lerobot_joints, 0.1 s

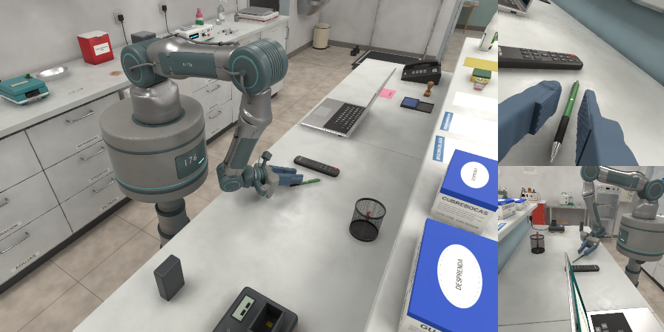R joints 4 74 127 127 87 -24, 485 162 938, 61 75 -27, 79 -60 11, 23. Torso joints 371. Camera 802 -647 1613, -43 68 -59, 84 54 0
{"j1.pos": 4.5, "j2.pos": 74.1, "j3.pos": 127.1, "j4.pos": 127.4, "j5.pos": 87.1, "j6.pos": -24.0, "grip.pos": 26, "t1.pos": 370.7}

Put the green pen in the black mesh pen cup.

{"j1.pos": 4.4, "j2.pos": 74.6, "j3.pos": 126.5, "j4.pos": 127.5, "j5.pos": 87.0, "j6.pos": -23.9, "grip.pos": 26, "t1.pos": 370.7}
